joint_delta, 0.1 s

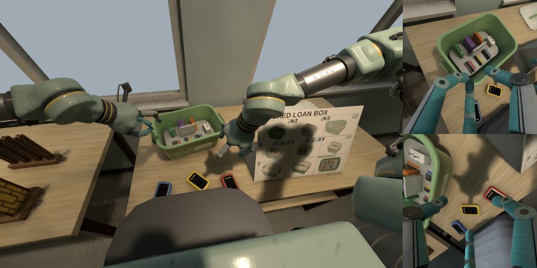R joints 121 42 -122 140 -112 67 69, 369 -146 985, 17 17 -97, -97 -12 -19, 92, tips 0 -54 146, 47 27 147, -46 27 146. L joints 109 52 -105 131 -123 60 -10, 475 119 1041, 44 -44 -79, 2 -87 49, 24, tips 0 40 146, 9 -5 146, -9 -5 147. Torso joints 362. Base. Head -9 49. Camera 102 -12 1393, 65 -10 -75, -15 -99 0

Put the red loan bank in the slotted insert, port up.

R420440456523428532567500t500500500i500500500m499501500 Lt500500500i500500500m500500500 B500500500
